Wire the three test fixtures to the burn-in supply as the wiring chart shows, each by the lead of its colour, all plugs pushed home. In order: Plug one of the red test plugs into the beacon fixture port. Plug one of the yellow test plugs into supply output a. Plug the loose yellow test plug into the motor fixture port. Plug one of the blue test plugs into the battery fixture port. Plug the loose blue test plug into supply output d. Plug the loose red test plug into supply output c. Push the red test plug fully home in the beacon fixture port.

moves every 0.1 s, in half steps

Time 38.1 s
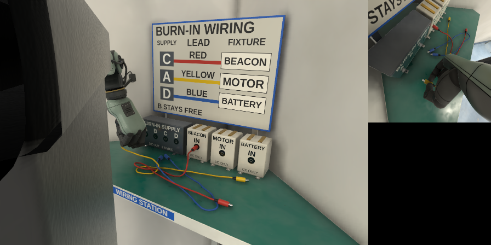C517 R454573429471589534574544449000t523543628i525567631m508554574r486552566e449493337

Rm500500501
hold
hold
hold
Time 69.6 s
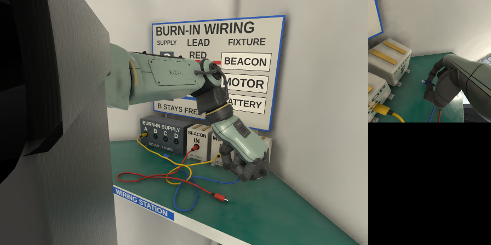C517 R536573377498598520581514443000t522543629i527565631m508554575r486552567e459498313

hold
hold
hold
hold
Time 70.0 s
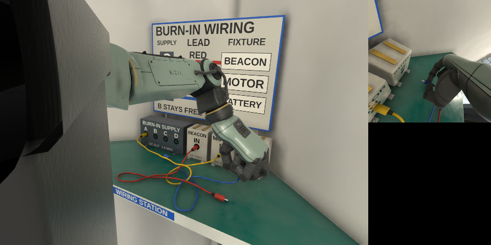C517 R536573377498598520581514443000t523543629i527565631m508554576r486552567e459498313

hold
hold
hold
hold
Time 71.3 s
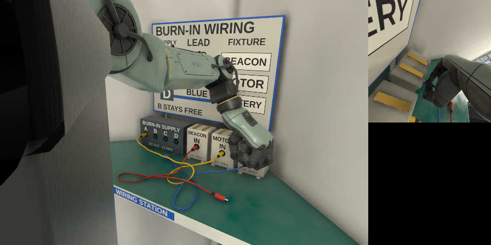C517 R543572389493599513578513438000t524543629i525565631m508554576r486552567e470494328

R510496514t503522487i504480486
R510498512t503519490i504484489m500500499
R506500508t502514493i503487492m500501498r500501499
Rt502513493i502488493m500501499
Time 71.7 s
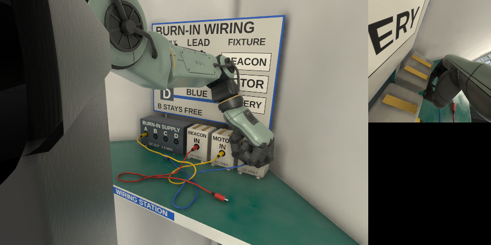C517 R544572391493599513578513439000t524543629i525565631m508555574r486552567e472493331

Rt502515492i503486492
Rt503518490i504484489m500500501r500500501
R504500501t503521488i504481487m500499501r500499501
R505500504t504523486i505479485
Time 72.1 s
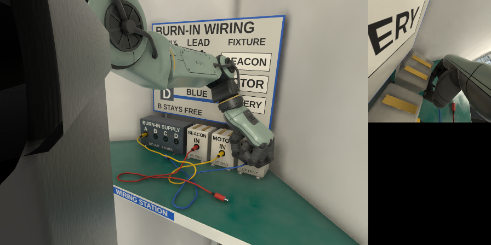C517 R544572391493599513578513439000t524543629i525565631m508554575r486552567e472493331

R507500509t504524485i505478484
R509498512
R510498512
R510498514
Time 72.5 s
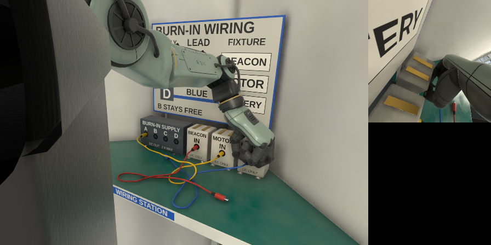C517 R544572392493599513578513438000t523543629i525566631m508554575r486552567e472492332

R512498515
R511498517
R511496517
Rt503523486
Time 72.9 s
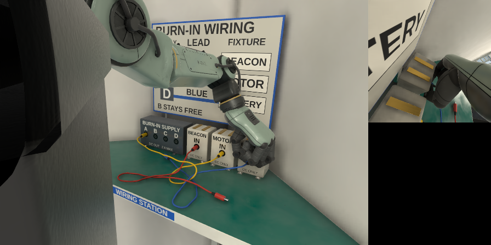C517 R545572392494599514578514439000t522543629i525566632m508554575r486552567e473492333

hold
R504498506497502501500
R502498501
R500498500
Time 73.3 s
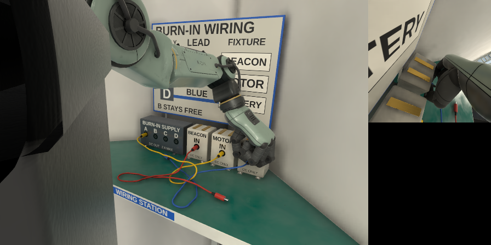C517 R545572393494599514578514439000t522543629i525566632m508554575r486552567e473492332

hold
hold
Rt502512494i502488493
Rt499500500i500499500
Rt500499500i500501500
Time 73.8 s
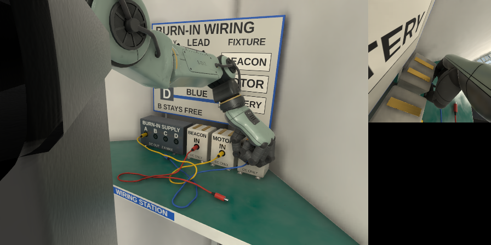C517 R545572393494599514578513439000t522543629i524566632m508554575r486552567e473492332

hold
Rt500499499i500501499
Rt500499500
Rt500495500i499505500m500500501r500500501
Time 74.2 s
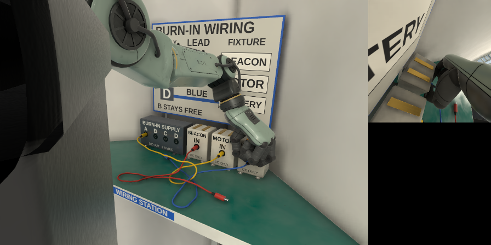C517 R545571393494599514578514439000t521541629i524568632m508554575r486552567e473492332

Rt501495500i499509499m500499506r500498506
Rt501497500i500507499m500499507r500497508
Rt501500500i500503499m500500507r500497508
Ri500499500m500500507r500499506
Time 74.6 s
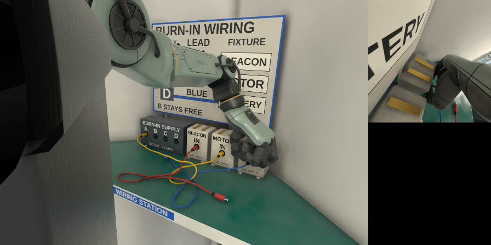C517 R545572393494599514578514439008t522538629i524575631m508553582r486549575e473492332

Rm500500507r500500504
R498502499500500500500i500499500r500500503
R499504497503498497500
R498504495506494496500m500500501
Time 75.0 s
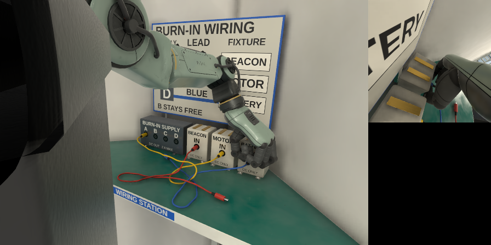C517 R545572393495599515578513439006t522538629i524574631m508553589r486548579e472493331

R496504494508492494500
R496506494508494494500
R499504497508496496500
R498504499
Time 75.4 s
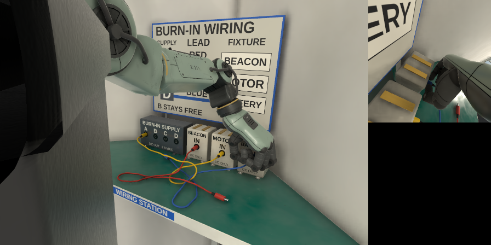C517 R544573392497598520582514444006t522538629i524574631m508553589r486548579e469495326

hold
hold
hold
Rt500503500i500496500
Rt500504500i501495500
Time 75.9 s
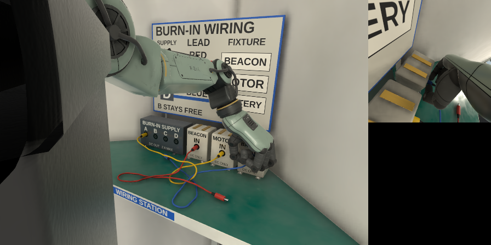C517 R544573392497598521582514444005t522539629i524574631m508553589r486548579e468495326

Rt500504500i501495500
Rt500499500i501495500
Ri500495500
Rt500504497i500496497
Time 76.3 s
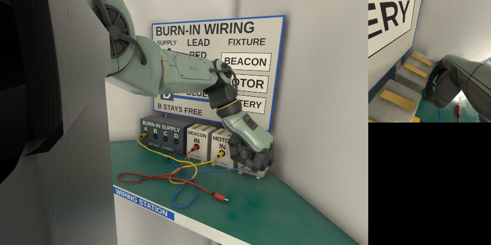C517 R544573392497598521582514444002t522539629i525568632m508553589r486548579e468495326

Rt502514493i502489493m500500497r500501497
Rt503523488i504482487m500500496r500500496
Rt503523487i504481487
Rt503522488i504480487m500500496r500500497
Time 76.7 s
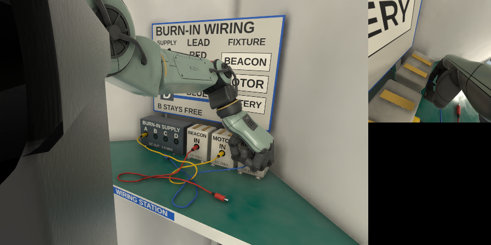C517 R544573392497598521582514444000t522543627i525567630m508553586r486549576e468495326

Ri504479487m500500496r500500497
Rr500500497
Rm500500496r500501497
Rm500500496r500501497
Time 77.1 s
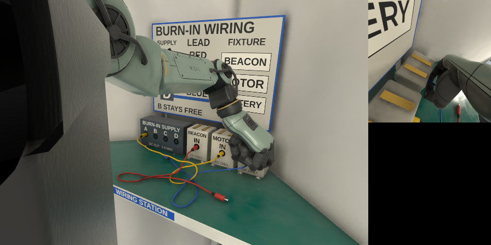C517 R544573392497598521582514444000t522544628i525567630m508553581r486549572e468495326

hold
Ri504479486m500500497r500501497
R502498501
R503498503m500501498r500501498
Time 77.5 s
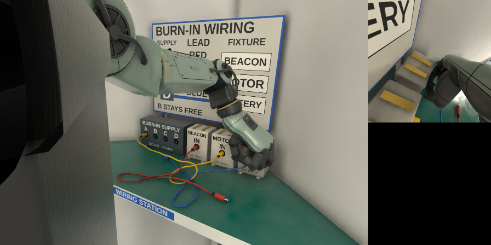C517 R544573392497598521582514444000t522544628i525567630m508553577r486550569e468495326

R504498506
R506498506
R506498508
R507498511
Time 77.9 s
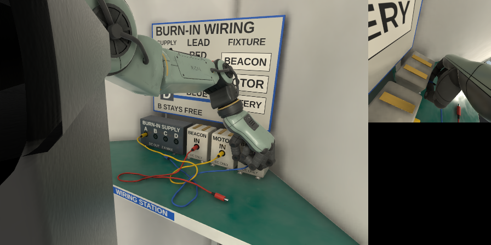C517 R545573392497598521581514444000t521544627i525567630m508554576r486551568e469494327

R506498513
R506498513
hold
hold
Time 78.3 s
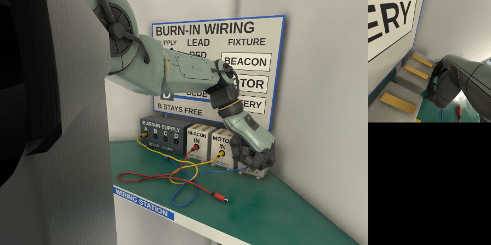C517 R545574392497598521581514444000t520544627i525567630m508554576r486551568e469494327

hold
hold
R503496510
R501496504
R499498502
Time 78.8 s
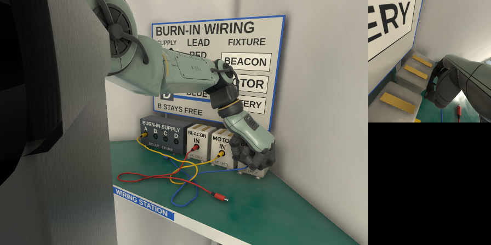C517 R545573392497598521581514444000t521544627i525567630m508554576r486551568e469494327

R499498502
hold
Rt506521489r500501499
hold
Rt503511495i502488494
R501500504t499500500i500499500r500499501
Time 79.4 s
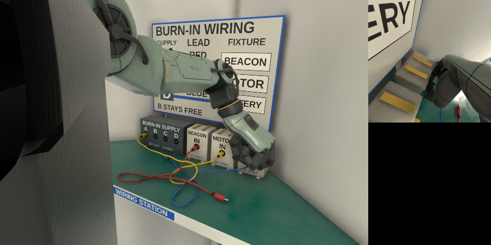C517 R545573392497598521581514444000t522544628i525567630m508554576r486552567e469495327

R501500503500500500500t500499500i499500500
R501500503i500500499
Rt500500499i500500499
R500498500t500500499i500501499
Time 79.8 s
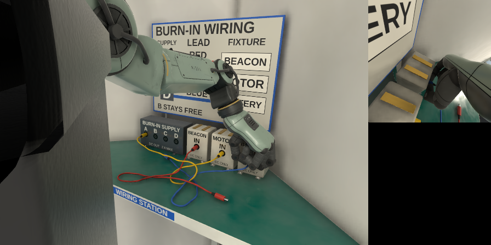C517 R545573392497598521581514444001t521541628i525569631m508554576r486551568e469494327

R496492492t501496500i500505499m500500501
R492484482t501492501i499509499m500499506r500499505
R486476469t501493501i499507500m500500507r500499506
R477472458t501497501m500500507r500499507
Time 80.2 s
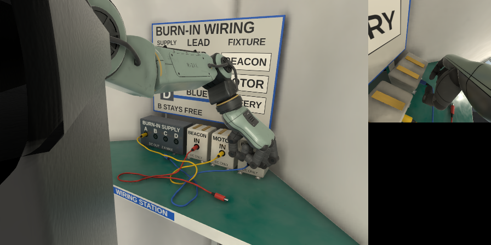C517 R543569387497598521581514444012t522534628i524577630m508553582r486549573e466496323

R460472469500496500500t501501500m500500507r500499506
R437476497499488497500m500499506r500499505
R418484526498482495500i500499500
R407494545496478494500m500500502r500500502
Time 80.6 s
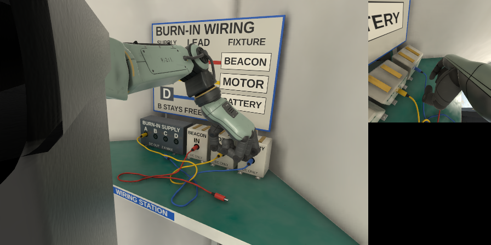C517 R528564388498598520587511452010t522536628i524577630m508552589r486548579e458498314

R404500555496476494500
R404506559498474495500
R408512561499474496500
R409516563499476496500
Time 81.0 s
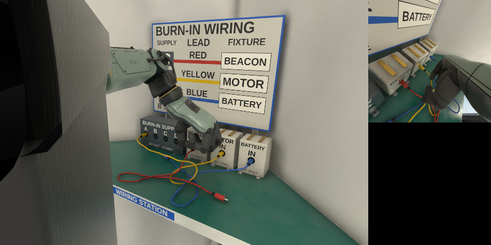C517 R508566401500599517595505469009t522536628i524576630m508553589r486549580e454498314

R411522566499476496500
R411528564499476496500
R424528553499478496500
R447524536501484498500
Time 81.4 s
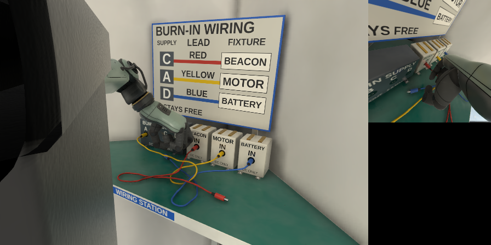C517 R490571413502599516599500485009t522536628i524576630m508553589r486549580e452498320

R469516521502492501500
hold
R497502501
hold
hold
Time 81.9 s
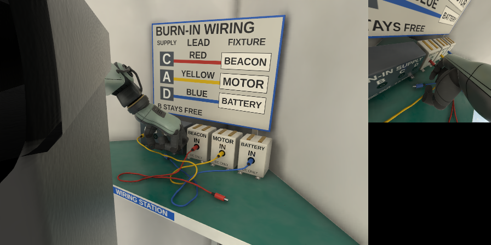C517 R488573415502599517599501487009t522536628i524576630m508553589r486549580e452497322

R499510515500502500500t500498500i499503500
R498520529501506498500
R499524525501506498500
R503526514
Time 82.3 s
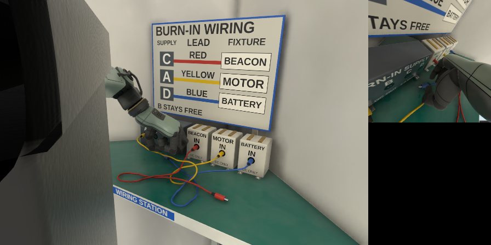C517 R488577419503598517599500484012t522534628i523579630m508553589r486549580e452496328

R503526503500494500500
R501522498500486500500
R498516495500480500500t500499500
R495510496500474500500
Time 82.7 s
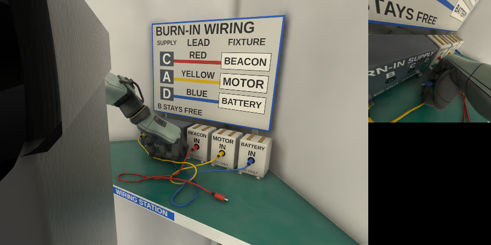C517 R488582420501599517600500493013t523534628i523579630m508553589r486549580e452496327

R494506494500470500500
R494502494500470500500
R496502494502478501500
R497504497502488501500
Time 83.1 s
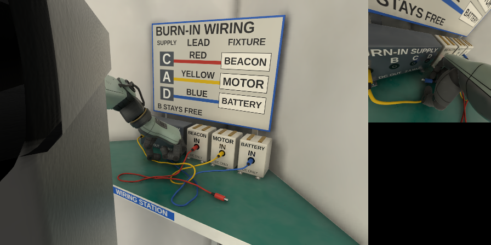C517 R486582418498599517599500513014t523533628i523579630m508553589r486549580e452498320

Rt499500501
hold
Rt499500501
hold
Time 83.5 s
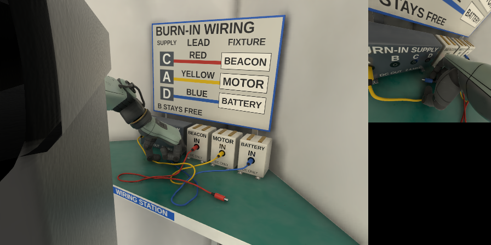C517 R486583418497599517599500515013t522534629i523579630m508553589r486549580e452498319

hold
hold
R502502501t500501500i500499500
R506502502t500504500i500495500
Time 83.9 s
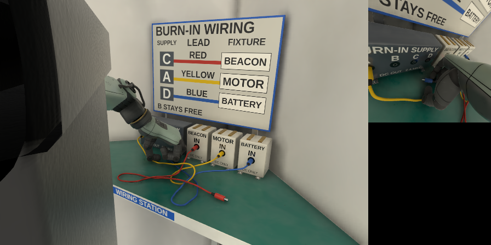C517 R486583418497599517599500515013t522534629i523579630m508553589r486549580e452498319

R506502502
R506504502t500504500i500495500
Ri501495500
hold
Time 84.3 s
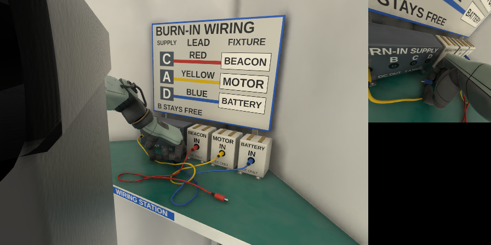C517 R487583419497599517599500515007t522537628i524574630m508553589r486549580e452498320

Rt500502500i501495500
Rt500503500i500495500
R500504500
Rt500503500i500495500
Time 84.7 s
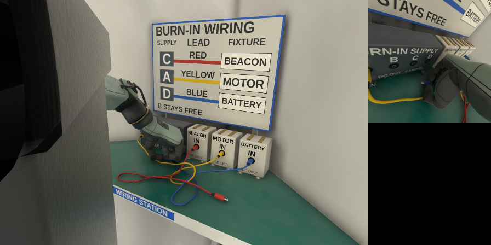C517 R487583419497598517599500515003t522539628i524569631m508553589r486549580e452498320

Rt500503499i501496498
Rt501513494i502488493m500500497r500500497
Rt502521489i504481487m500500496r500500496
Rt503523488i505480487
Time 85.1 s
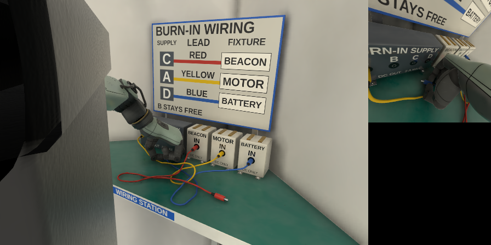C517 R487583419497599517599500515000t523542627i525566629m508553587r486549577e452498320

Rm500500496r500500497
Rm500500496r500500497
R500500500i504480487r500500497
R500496500t502522488m500500496r500501497
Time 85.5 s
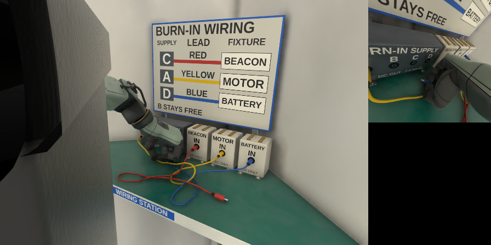C517 R487583419497599517599500515000t523543627i525566630m508553582r486549573e452498320

R500488500t502520489i504480488m500500496r500501497
R499480502t501517492i503483491r500501497
R500474500t501513494i502487493m500500497r500501497
R500470500t501511495i502489494m500500497r500501497
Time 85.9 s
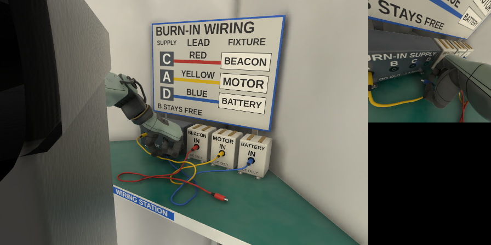C517 R487579419497599517599500515000t523542628i525566631m508553578r486550570e452498318

R500472500t501511495m500501497
R500478500r500501498
R500488500
hold
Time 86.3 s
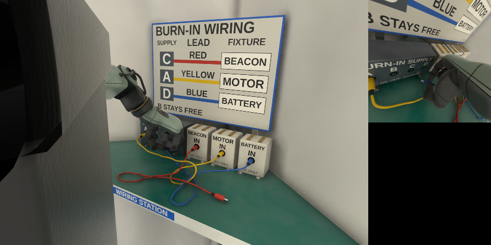C517 R487574419497599517599500515000t523542629i526566631m508554575r486551567e452498317

hold
R499498497499514502500
R498494495497530503500
R496492492495542507500t501513494i501487493
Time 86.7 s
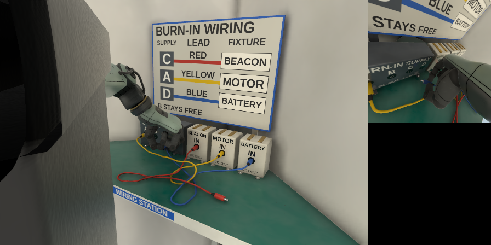C517 R487573418498599516600502504000t523542629i526566631m508554575r486551567e452498320

R494494492497550509500t501515492i501485491
R494496492497554509500t502518491i502483490
R494496492497556509500t502520489i501481488
R496498492497556509500t503522488i502480486
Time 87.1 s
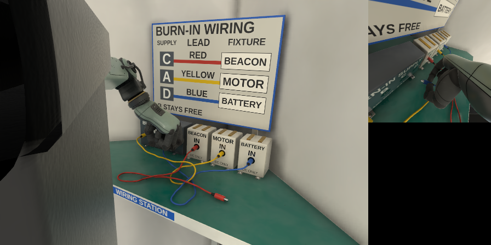C517 R486572416497599516593508465000t522543629i525565631m508554575r486551567e452495330

R496498492499554510500t504524486i504478484
R498500495499542508500
R499500496498528506500
R499500497499516504500t504521487i505479485
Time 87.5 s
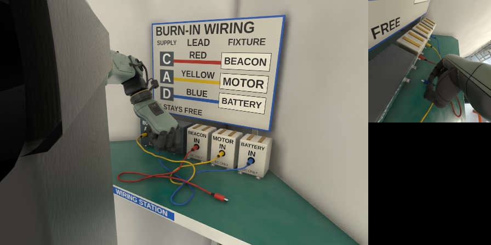C517 R485572415497599517577513437000t522543628i525565631m508554575r486551567e454493338

Rt503517490i503482488m500501499r500501499
Rt503513493i503486491m500501498
Rt502511495i502489493m500500499
R501500503
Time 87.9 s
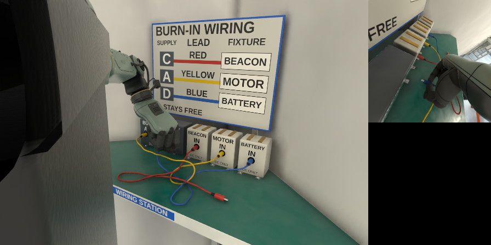C517 R485572415497599517575513435000t522543629i525565631m508555574r486552566e454492339

R510500514501498498500m500499501r500500501
R518502528503496499500
R519502530502496501500
R518500526t502512494i503487492m500500501
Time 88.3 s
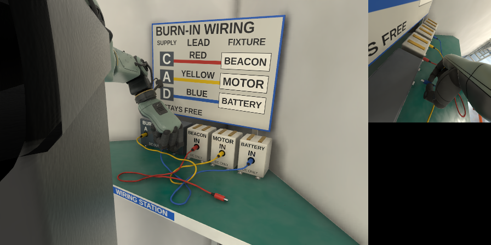C517 R488573420497598517576514437000t522542629i525566631m508554575r486552567e455490343

R514498520
R509498516t501511495i502488493
R507500511
R505500510
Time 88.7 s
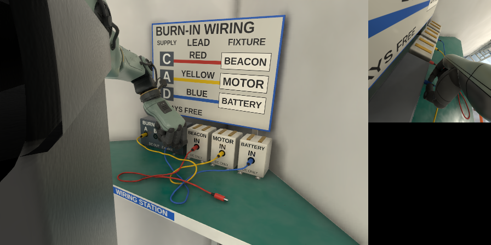C517 R490573423497598517576514437000t522542629i525565631m508554575r486552567e456488348

R504498508
Rt502512494i503487492
Rt502515492i503485490
Rt503517491i504483488
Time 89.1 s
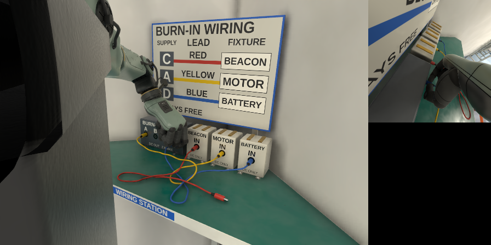C517 R491573424497598517576514437000t522542629i525566631m508554575r486552567e456488349

Rt503520489i505480486
R502500505t503522487i504478484
R506500508t504523486i505477483
R507498511
